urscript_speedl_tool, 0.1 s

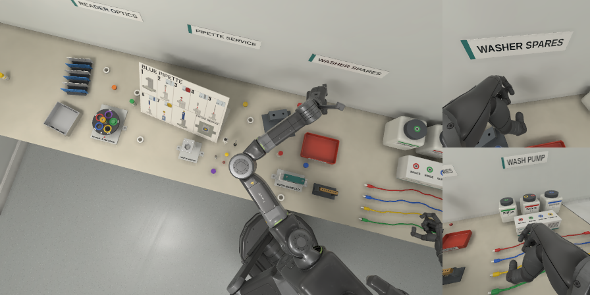R 796 1155 -92, -51 74 44, 65 -1 76, 28, tips 16 17 107, 16 77 108, 6 43 74, -10 40 66, -21 39 59. L 440 1087 394, 55 83 -5, -8 0 -100, 27, tips 17 -18 107, 16 -76 107, 6 -44 74, -10 -40 66, -21 -39 59. Base. Camera 1357, 0 98 18, 100 0 0

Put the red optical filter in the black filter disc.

speedl(in_tool([0.001, 0.004, 0.002, 0.00, 0.00, 0.00]), a=5) # right
rq_move(180) # right
set_thumb([0.000, 0.000, 0.000]) # right
set_index([0.000, 0.000, 0.000]) # right
set_middle([0.000, 0.000, 0.000]) # right
set_ring([0.000, 0.000, 0.000]) # right
set_little([0.000, 0.000, 0.000]) # right
speedl(in_tool([-0.121, -0.195, 0.054, 0.27, -0.28, -0.58]), a=5) # left
rq_move(193) # left
set_thumb([0.013, -0.055, -0.018]) # left
set_index([0.014, 0.053, -0.020]) # left
set_middle([-0.006, -0.006, -0.012]) # left
set_ring([0.000, 0.000, 0.000]) # left
set_little([-0.003, 0.000, -0.011]) # left
set_base([0.000, 0.000, 0.00])
